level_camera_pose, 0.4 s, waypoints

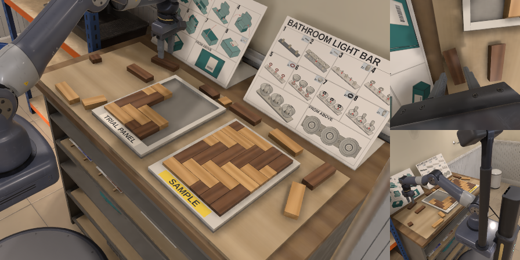R -50 674 1211, -1 100 -1, -58 -1 -81, 43. Base. Camera 741, 5 65 76, 100 -8 0
R487669553499600499442499419043 B500500500

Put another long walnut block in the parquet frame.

R487676553500600500443500418043
